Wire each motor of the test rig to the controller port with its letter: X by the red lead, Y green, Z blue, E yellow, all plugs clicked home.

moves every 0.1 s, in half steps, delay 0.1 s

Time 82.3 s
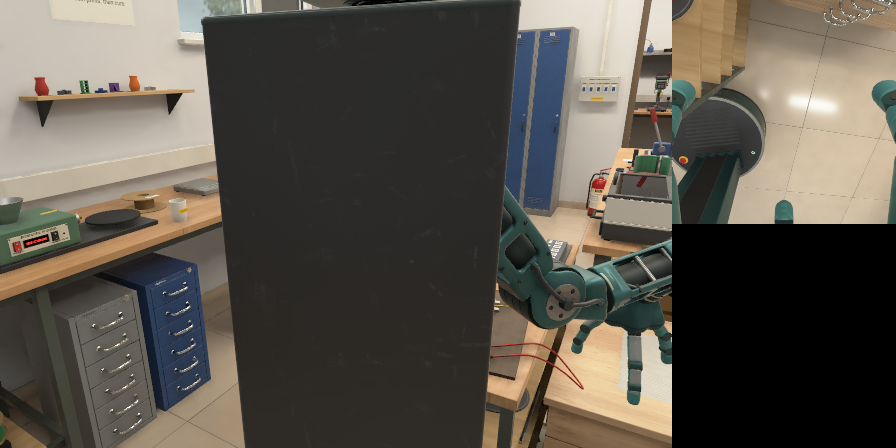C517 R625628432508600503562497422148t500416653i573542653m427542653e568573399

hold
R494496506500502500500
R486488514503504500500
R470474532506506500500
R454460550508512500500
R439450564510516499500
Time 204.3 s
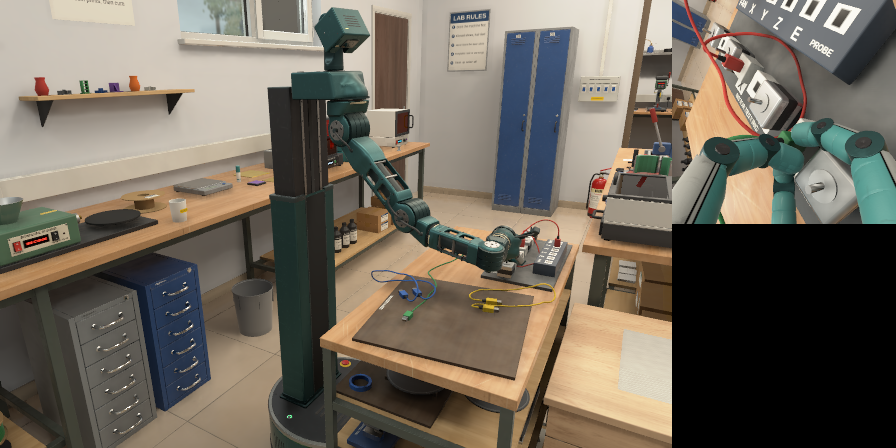C517 R627633581546558567471581449009t500507633i514508650m487508650e552600579

R501504499
R501500499
R501498499
R501496499t500498502
Rt500500501
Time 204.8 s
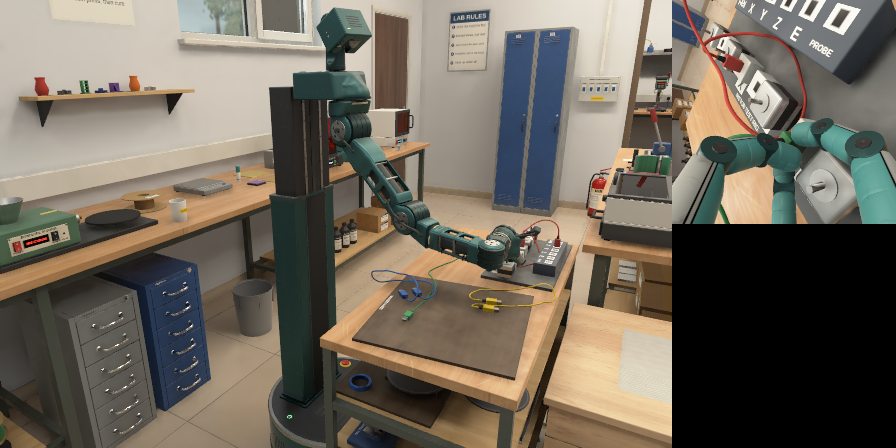C517 R627633581545559567470581449008t500505634i514508651m486508650e551601580

hold
hold
Ri509505500m491505500
Ri508505499m492505499
Ri508505498m492505498
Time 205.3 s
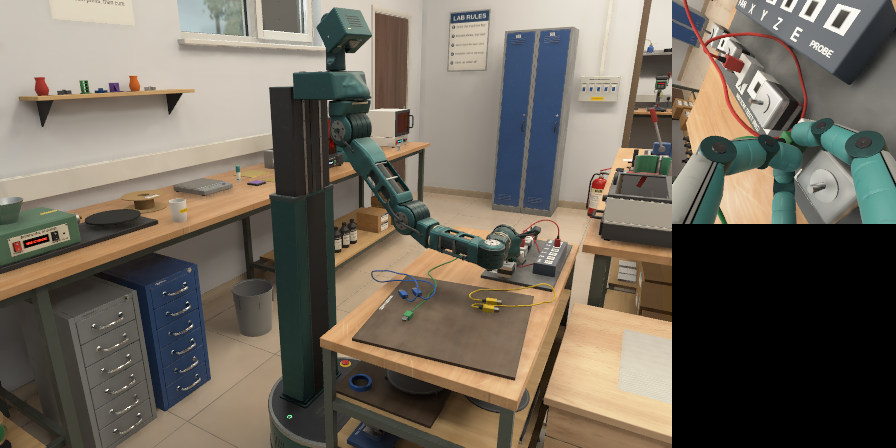C517 R627633581545559567470581449013t500506634i516509650m483510650e551601580

Ri506503500m491505498
Ri501501501m492504500
Ri499499501m495503502
Rm502499503
Ri498499501m506497502
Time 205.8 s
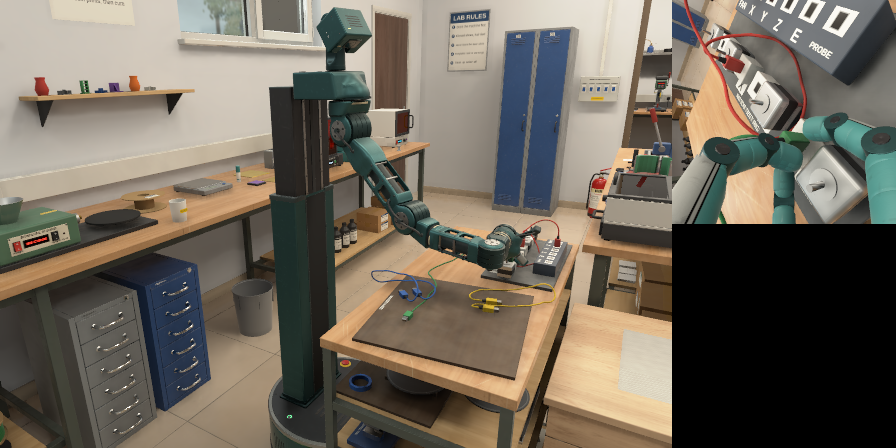C517 R627632580545559567470581449026t500506634i522513650m473516649e551601580

Ri499499502m506496502
hold
hold
hold
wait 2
R500488500
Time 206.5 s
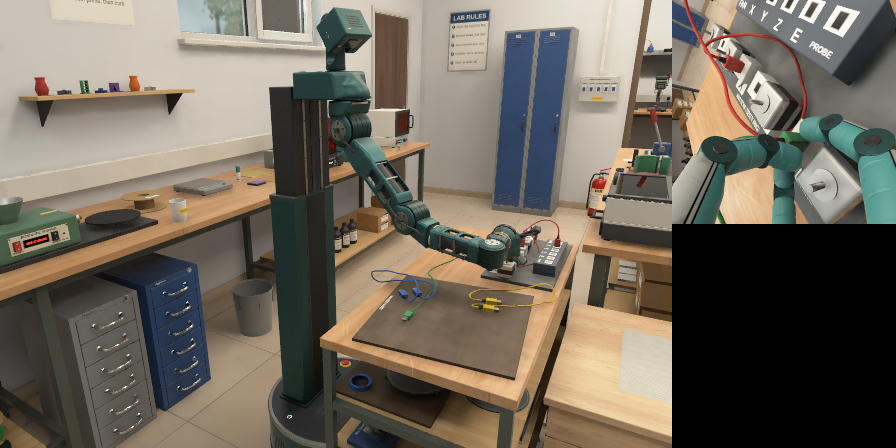C517 R627633580545559567470581449019t500506635i521512652m479512652e551601580

R500472500
R497446497
R493428493
R485420478
R478426468
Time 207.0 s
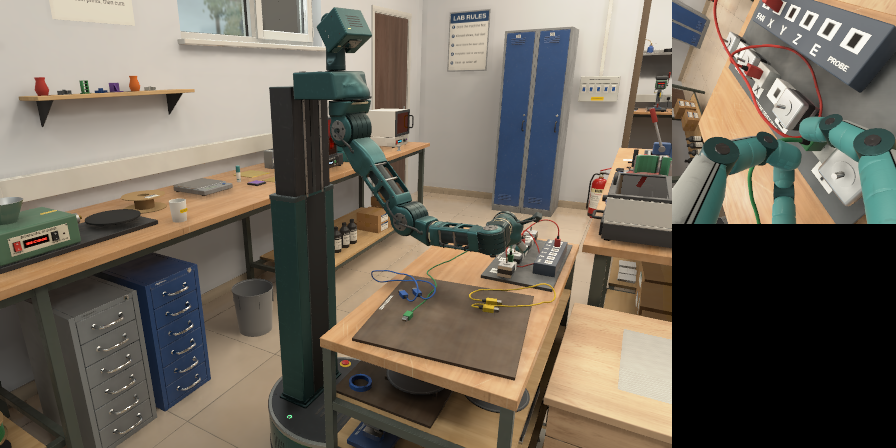C517 R626619579545559567470581449019t500505635i520512652m479512652e550602580

R478444468
R485466478
R493484490
hold
hold
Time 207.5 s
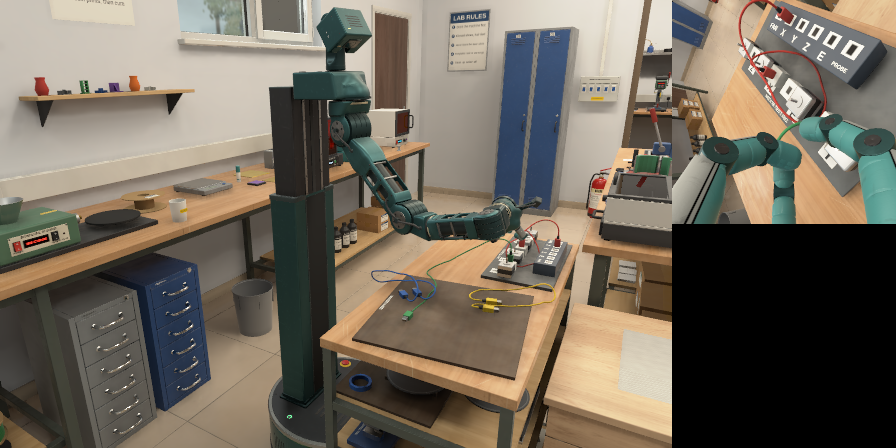C517 R623610574545559567470581449019t500505635i520512652m479512652e549600576

hold
hold
R500494500e500494500
R500482500e500480500
R500466500e500466500
R500454500e500458500
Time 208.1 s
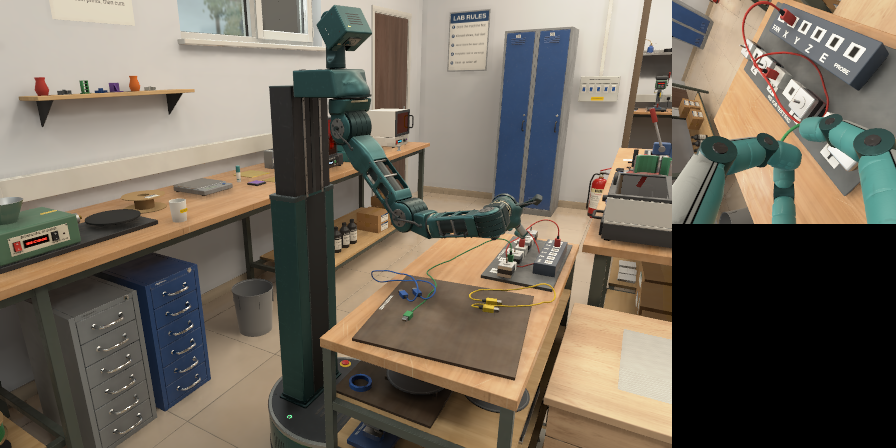C517 R623607574545559567470581449019t500505635i520512652m479512652e549596576

R500444500e501456499
R500450500e500456500
R500454500e500456500
R501458501e499458501
R501458501e500458500
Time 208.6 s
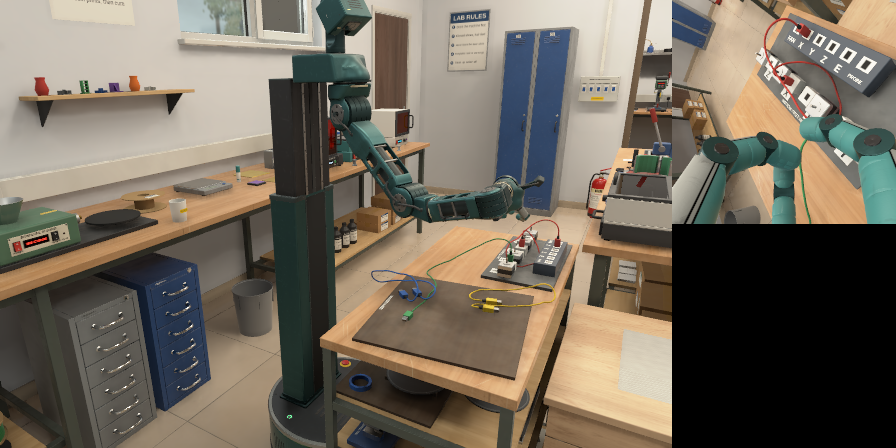C517 R623595574545559567470581449019t500505635i520512652m479512652e550587576

R500460500e500458500
R500460500e499458501
R500458500e500458500
R500460500e499458501
R499456501e500458500
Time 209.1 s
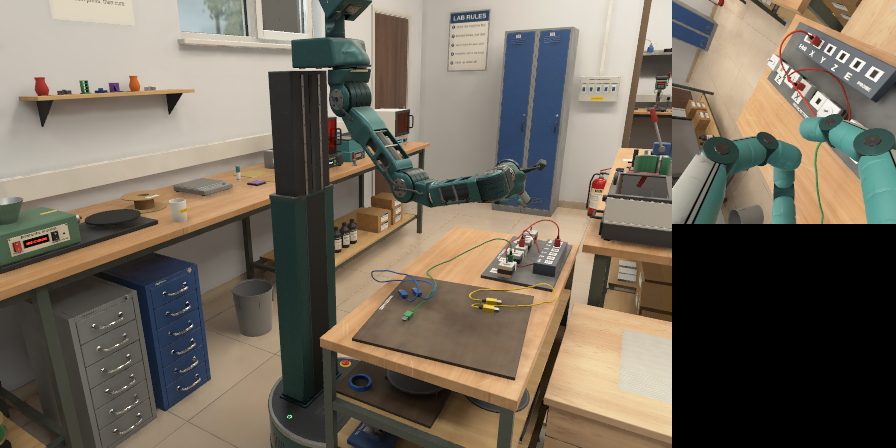C517 R623583574545559567470581449019t500505635i520512652m479512652e550574576

R499458501e500458500
R500462500e499458501
R500474500e499460501
R500486500
hold
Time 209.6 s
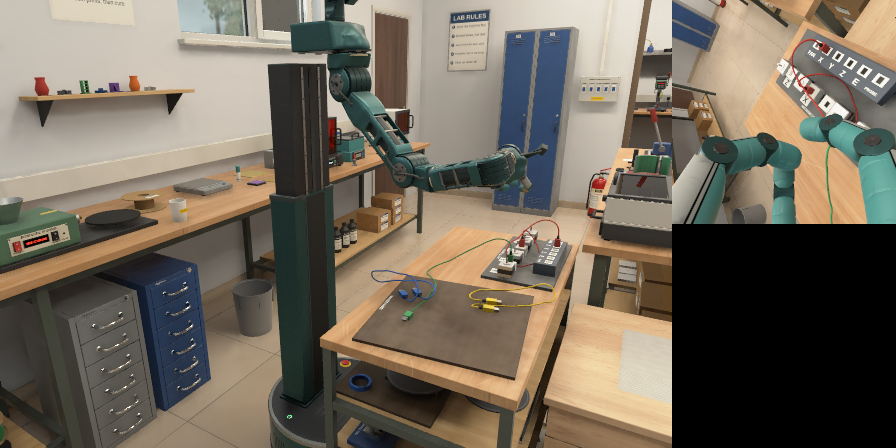C517 R623575574545559567470581449019t500505635i520512652m479512652e549564576

hold
hold
hold
R494502497492502497500
R485506493480506494500
R468516484461514488500
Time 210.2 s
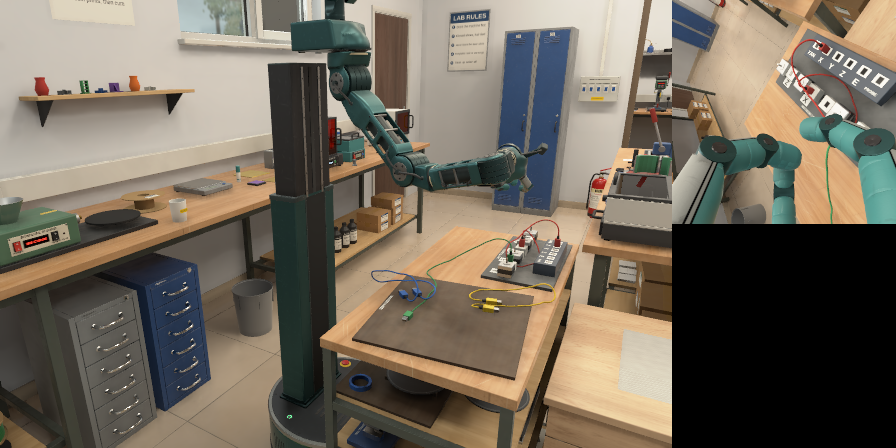C517 R622576573546560566471580448019t500505635i520512652m479512652e549565577

R452524476445520483500
R436534467434526486500
R426542460429530493500
R419548453432532501500
R416550450436534508500
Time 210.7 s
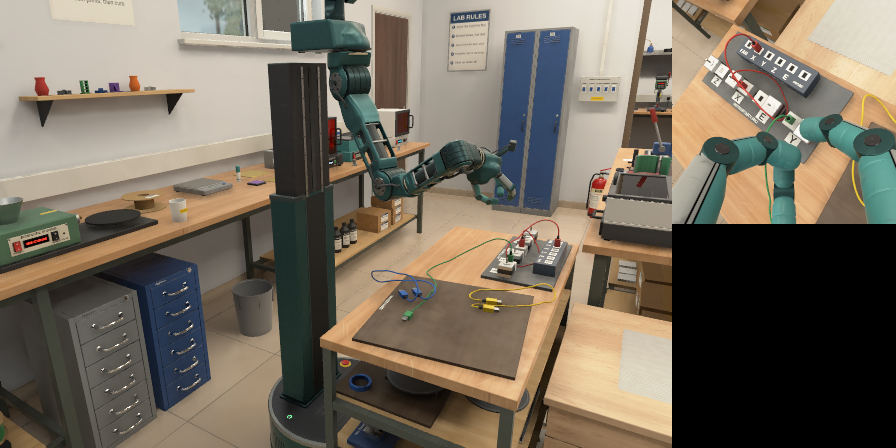C517 R608585564562577516463546420019t500505635i520512652m479512652e532581590

R415552448443532516500
R416552447451528521500
R419552447457526527500
R418552446461524532500
R418554446465520536500
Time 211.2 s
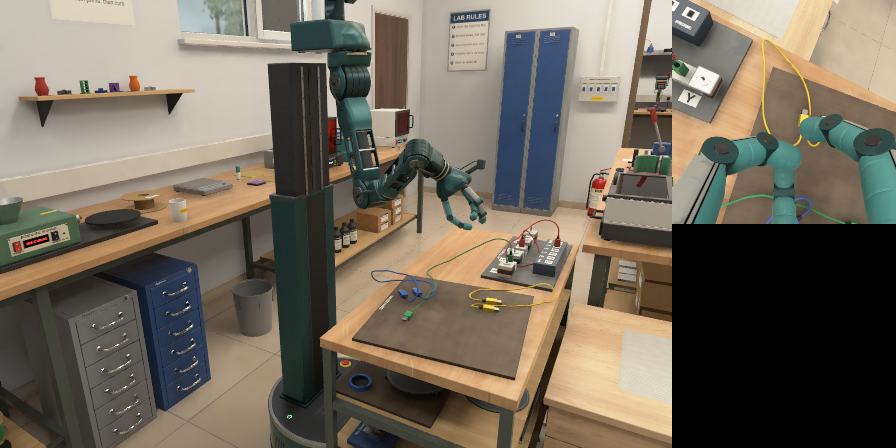C517 R586598549546581464439500421019t500505635i520512652m479512652e521588604

R418554446468516539500
R416554444472514543500
R418554443478512546500
R421554443482508550500
R421556443485506553500
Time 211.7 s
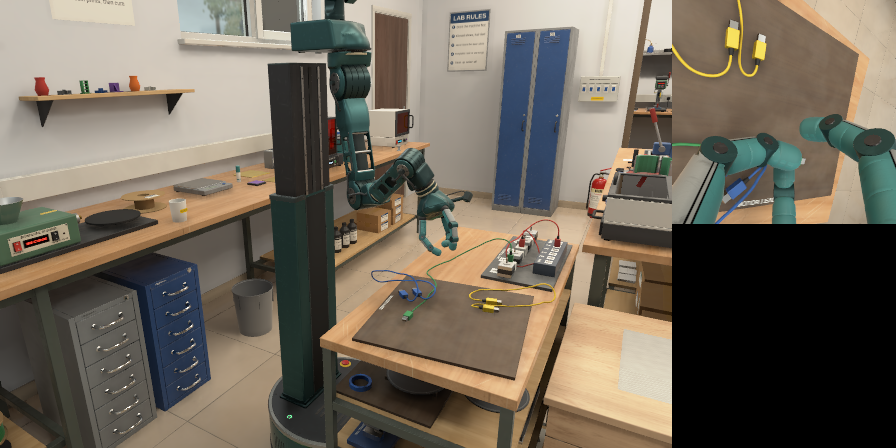C517 R566611535515580441436463433019t500505635i520512652m479512652e518590608

R422556444490502556500
R428556447499500557500
R445554453506500547500
R461552462512502533500
R479540475514502520500
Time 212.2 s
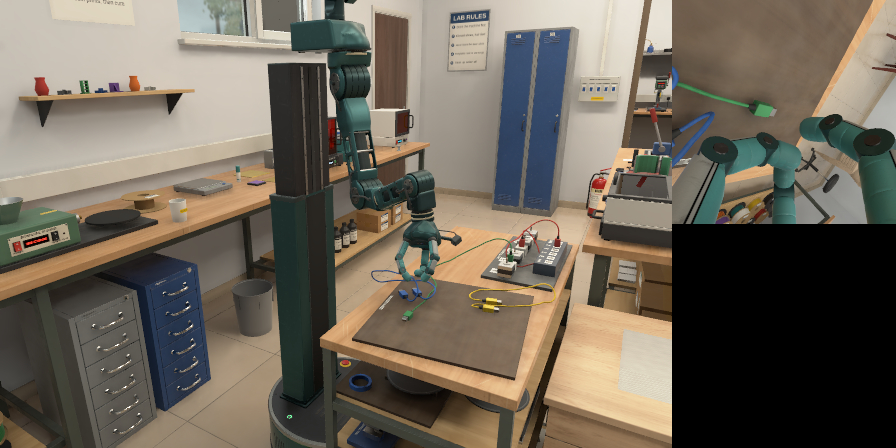C517 R546625521479574436460434437019t500505635i520512652m479512652e521588602

R490526487512502510500
R499512496
hold
R500500500
hold
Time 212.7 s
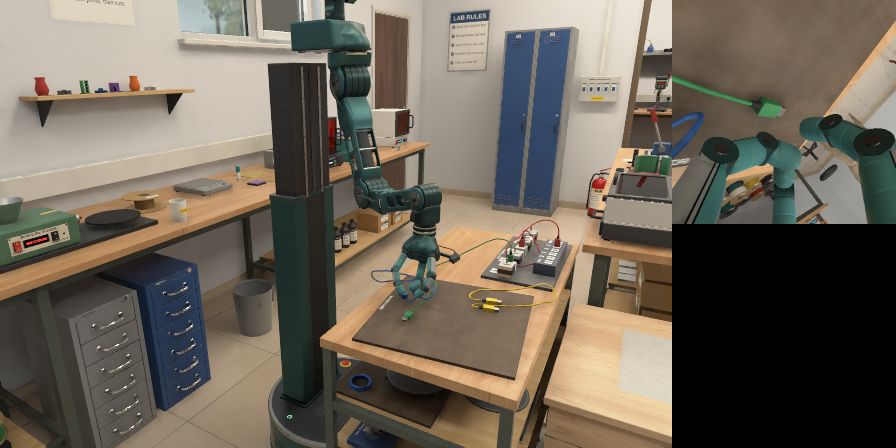C517 R543631518471576443465435432019t500505635i520512652m479512652e524586597

R500502500
R501512499500502500500
R500522497500504500500
R500536494500506500500
R500544494500506500500
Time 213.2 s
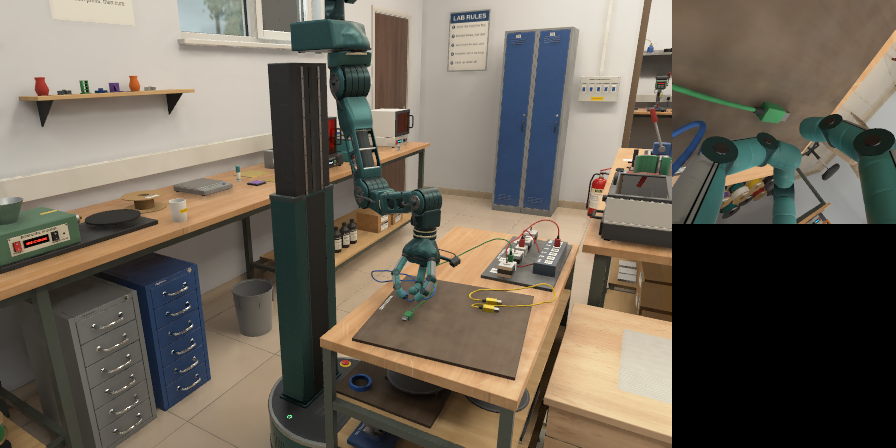C517 R543634517470576443464435433019t500505635i520512652m479512652e524586597

R499546496500506500500
R499540496501504499500
R497530497
R499518499500500500500
hold
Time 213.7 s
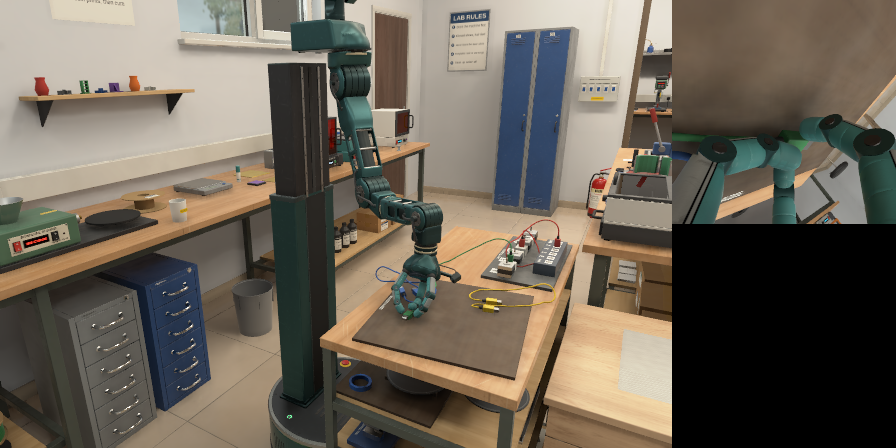C517 R542644516468577445461436434019t500506635i520512652m479512652e524585595

hold
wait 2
R499504499
R499506499
hold
hold
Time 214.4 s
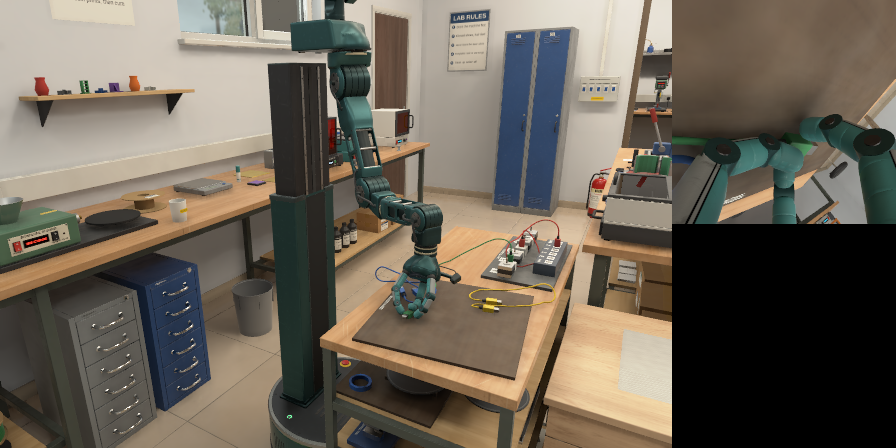C517 R542644516468577445461436434020t500507634i520512652m479512652e524585595

hold
Rt500513487i488493498m510494499
Rt500519481i486492496m514492496
Rt500516482i486492495m514492495
Rt500508488i484491492m516491492
Rt500503493i484491491m517490490
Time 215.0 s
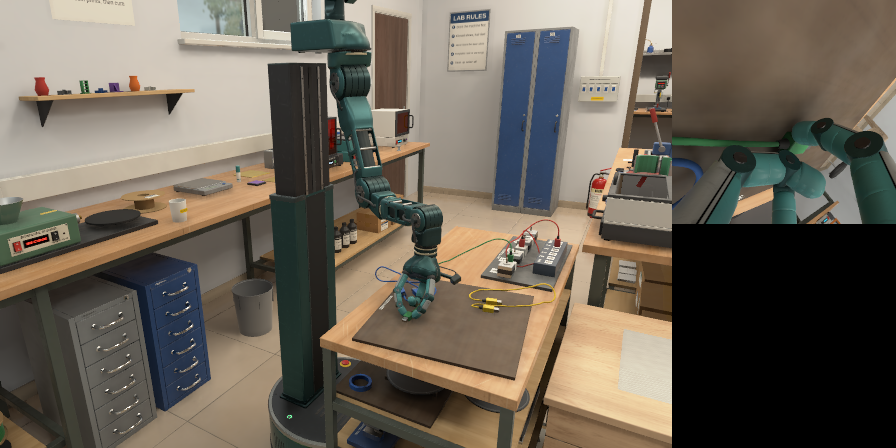C517 R542644516468576444461436434023t500525615i514508652m485509652e524585595

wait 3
Rt500500501
hold
hold
R506490497
R516476490503500497500
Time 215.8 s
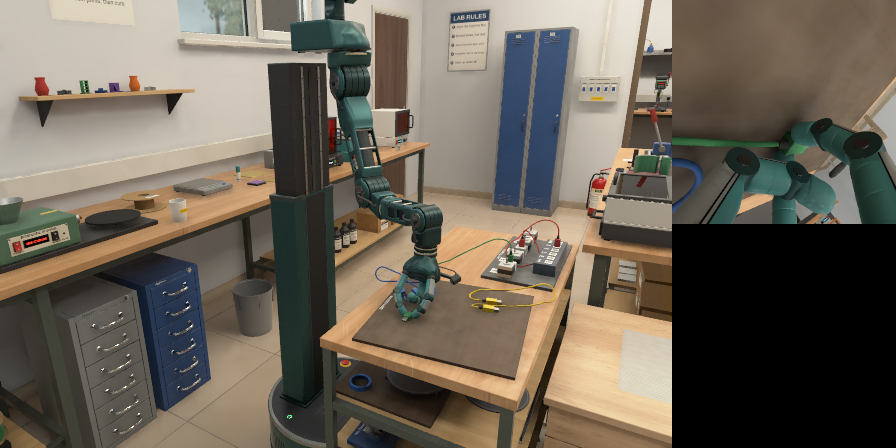C517 R542644516468576444461435434023t500527610i514508652m486508652e524585595

R539456471512502489500
R562448460519502479500
R584446464525502474500
R595452484528502471500
R600456515529502470500
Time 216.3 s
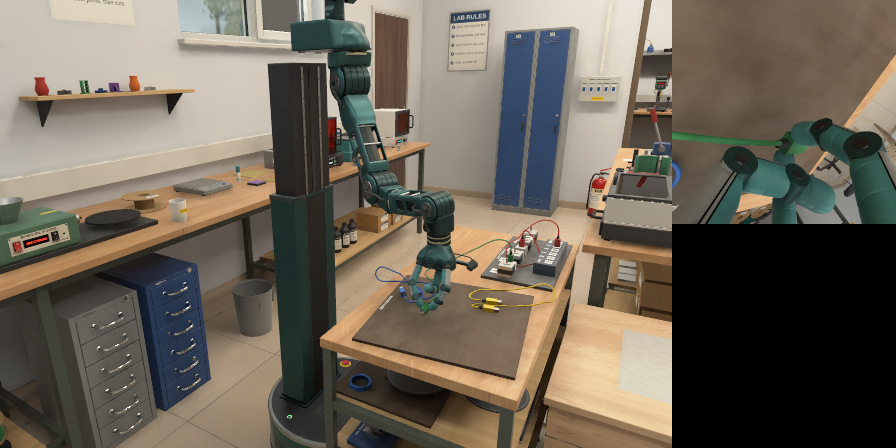C517 R554635510477586454454448428023t500527611i514508652m486508652e530578583

R598462542529502470500
R595466562529502470500
R592466567529502470500
R590468566532502470500
R590470566532502470500
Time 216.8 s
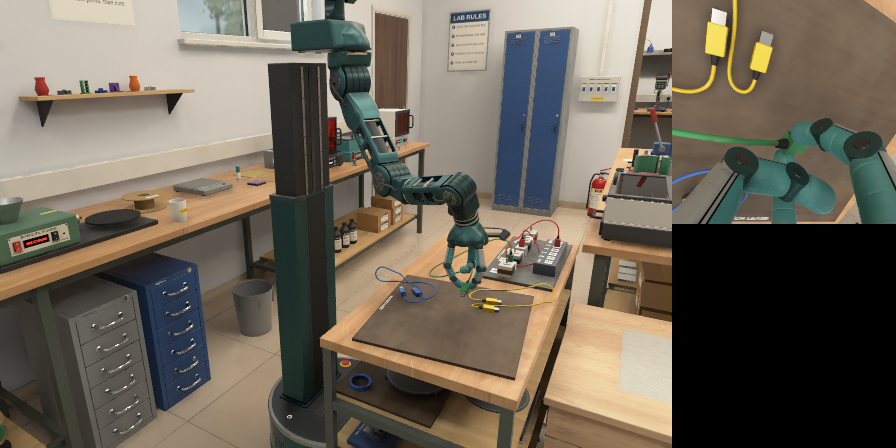C517 R582624523502598480442485420023t500527611i514508652m486508652e538571576

R590470566530504471500
R592472567530504471500
R592470567530502471500
R592470567530502471500
R590470566530502471500
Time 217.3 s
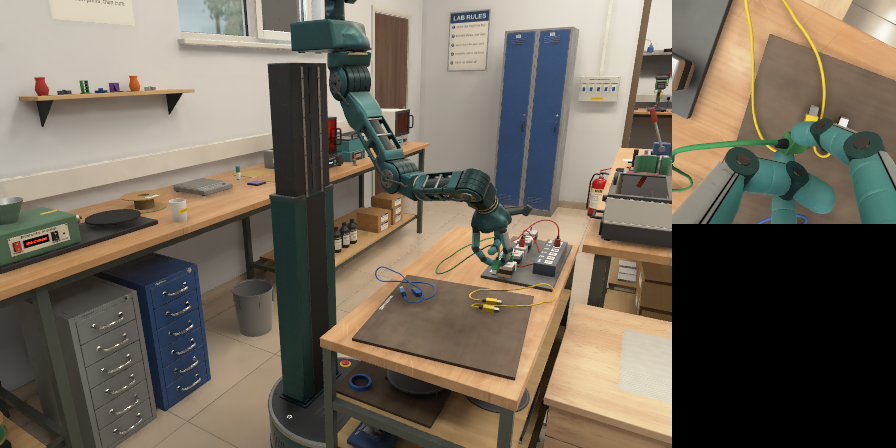C517 R604617539524597504441518421023t500527611i514508652m486508652e542569577

R590472566533502471500
R590472566533502471500
R589472564532504472500
R589470564530502474500
R588472563530502474500
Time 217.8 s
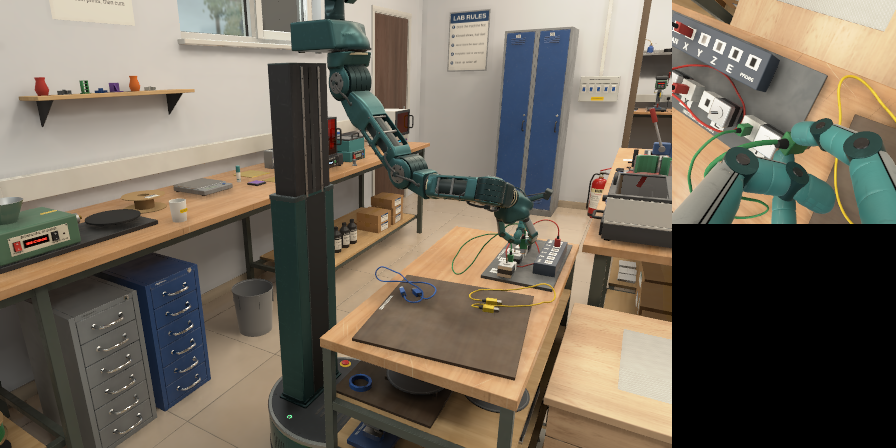C517 R628609556546584529448552433023t500527611i514508652m486508652e549566578

R576476554527502477500
R561482544523502481500
R543486531514502486500
R526492519509502492500
R511496509
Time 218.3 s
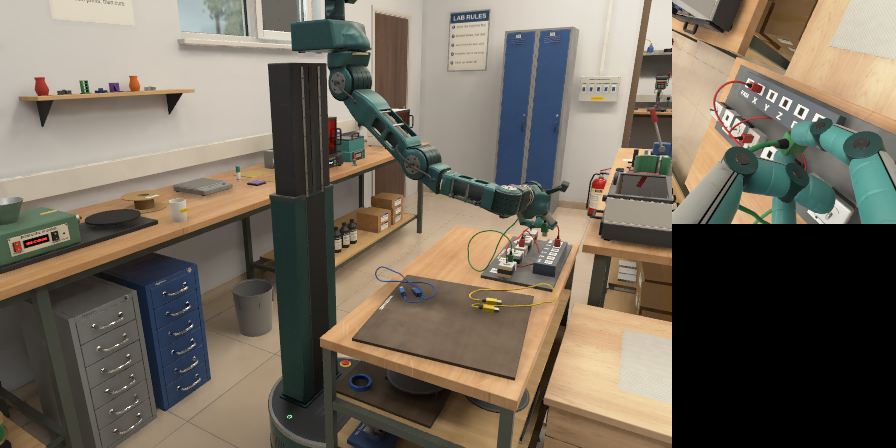C517 R646603570560566545458574447023t500527611i514508652m486508652e558560578

R503498503501500499500
hold
hold
hold
hold
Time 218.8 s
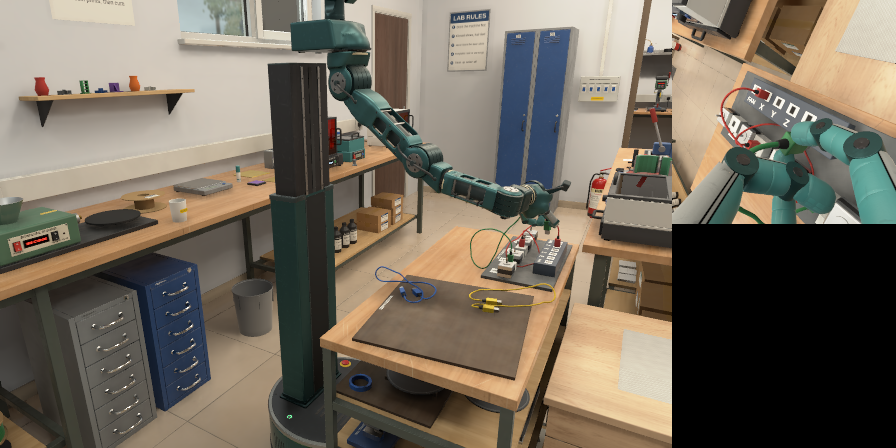C517 R647603571561564546459576449023t500527611i514508652m486508652e559559579

hold
Re497512503
Re496520504
Re496524504
R500498500e496522504
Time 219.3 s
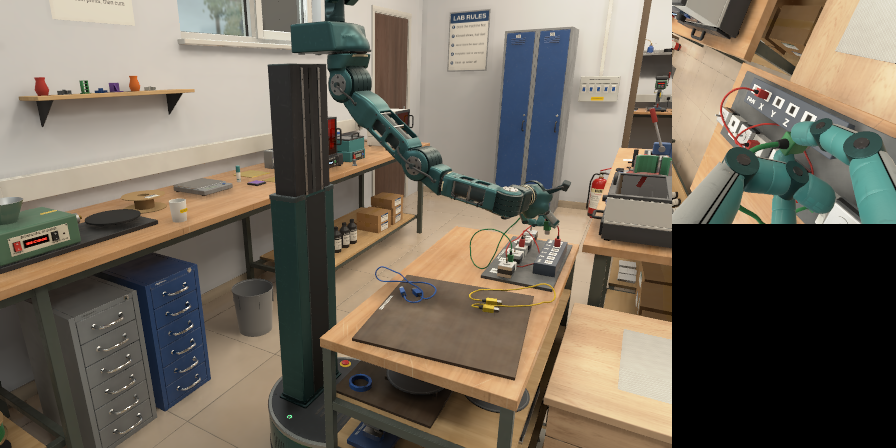C517 R647603571561564546459575449023t500527611i514508652m486508652e558561579

Re496526504
Re496530504
Re496532504
R500498500e497532503
Re497534503
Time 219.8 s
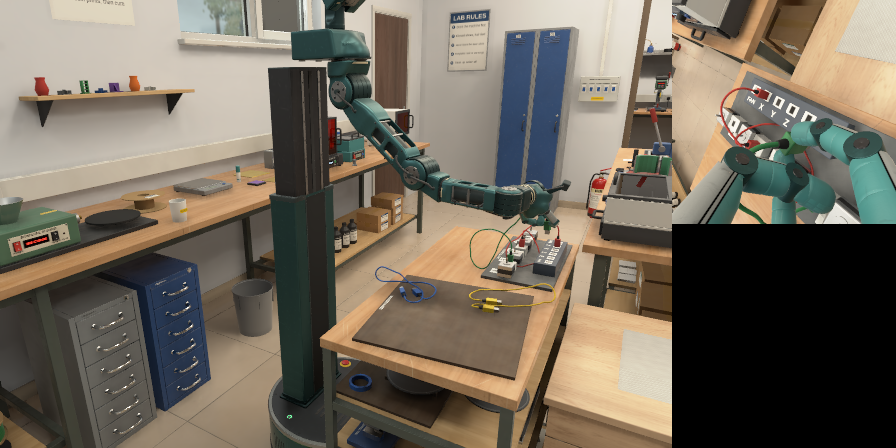C517 R647603571561564546459575449023t500527611i514508652m486508652e557570580

Re497536503
Re499538501
Re500538500
Re500540500
Re501540499
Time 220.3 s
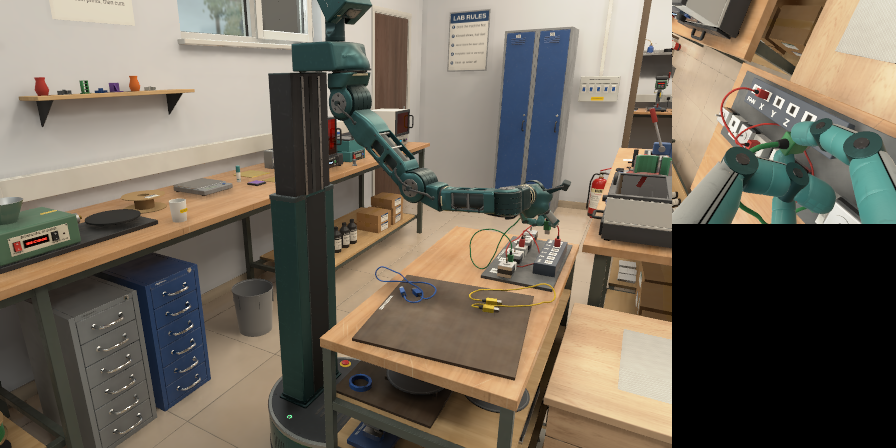C517 R647603571561564546459575449023t500527611i514508652m486508652e556579581

Re501540499
Re503538497
Re503538497
Re504536496
Re504534496
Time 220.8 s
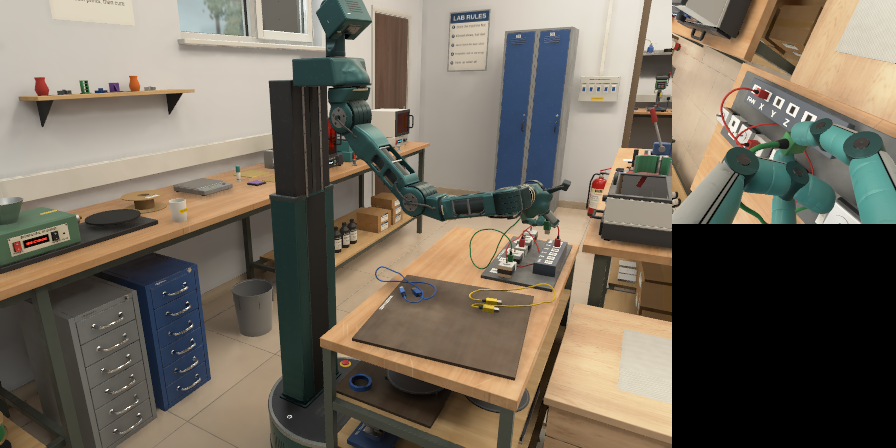C517 R647603571561564546459575449023t500527611i514508652m486508652e557589580

Re506532494
Re506532494
Re506532494
Re507532493
Re507532493
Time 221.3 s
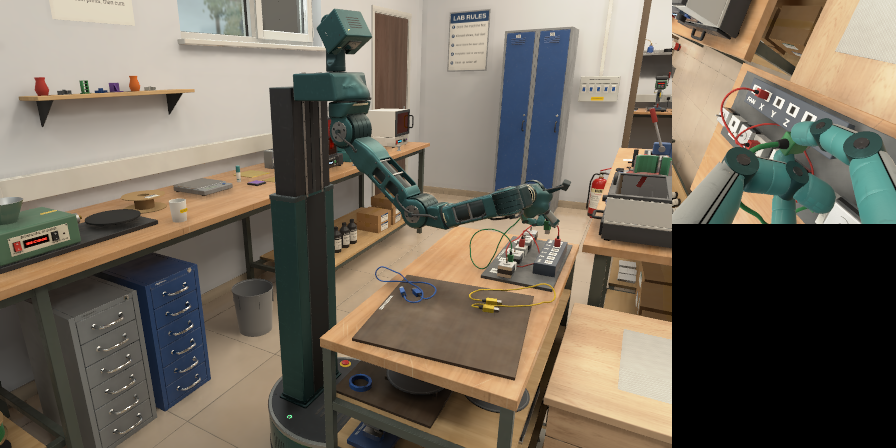C517 R647602571561564546459575449023t500527611i514508652m486508652e558596579

Re507530493
Re507528493
Re509528492
Re509528492
Re509526492
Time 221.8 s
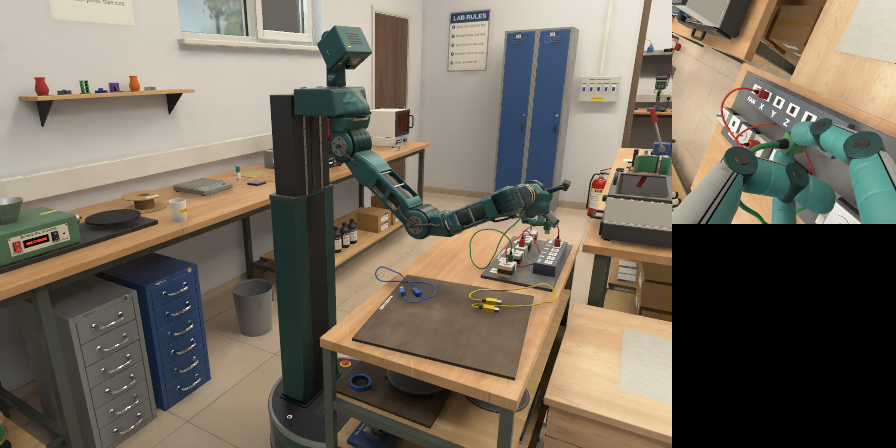C517 R647603571561564546459575449023t500527611i514508652m486508652e560604577

Re509524492
Re509524492
Re509524492
Re509524492
R500500500e509522492
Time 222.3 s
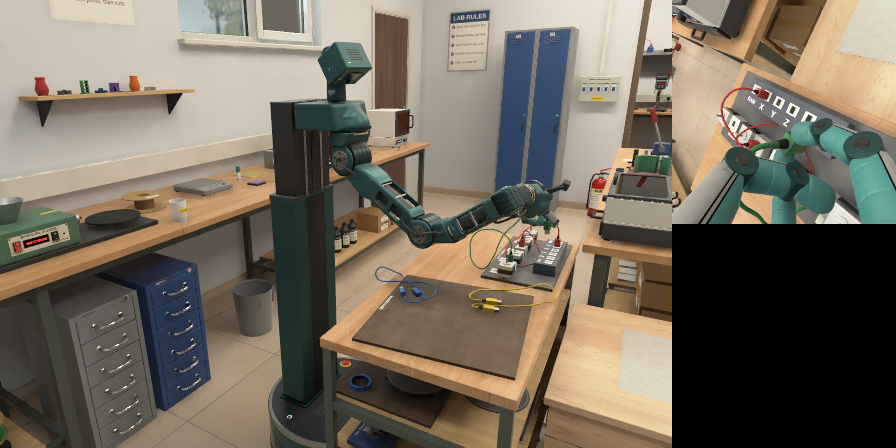C517 R647602571561564546459576449023t500527611i514508652m486508652e562610575

Re509522492
Re509520492
Re509520492
Re509520492
Re510520490
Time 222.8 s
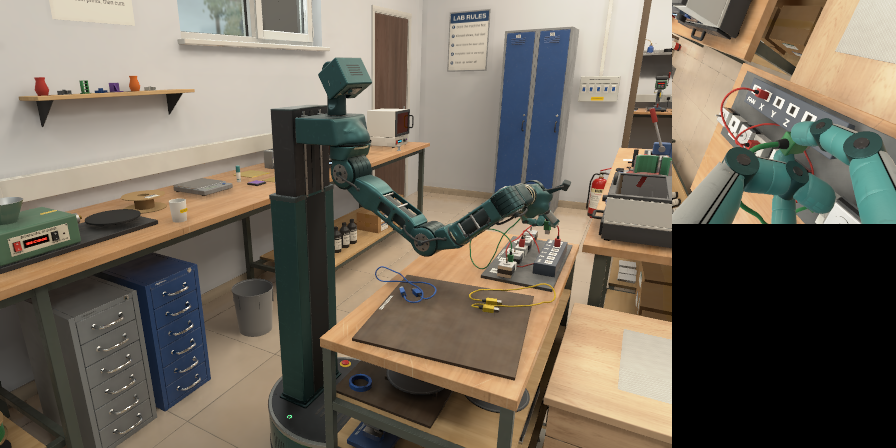C517 R647603571561564546459576449023t500527611i514508652m486508652e565616573

Re509518492
Re507514493
R500500500e506512494
Re504510496
Re504510496
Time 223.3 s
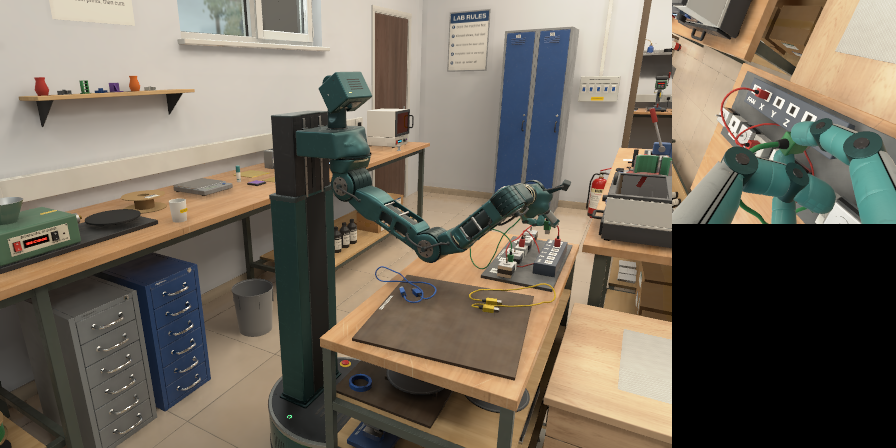C517 R647603571561564546459576449023t500527611i514508652m486508652e567620571

Re504508496
hold
Re503506497
R500502500
hold
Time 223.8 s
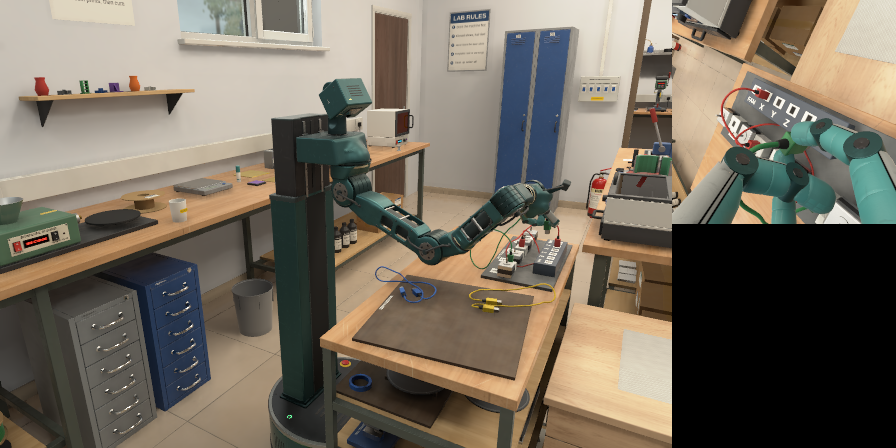C517 R647603571561564546459576449023t500527611i514508652m486508652e568622570

hold
hold
hold
R508502512500498500500
R518506524501494501500
R537512548501488504500
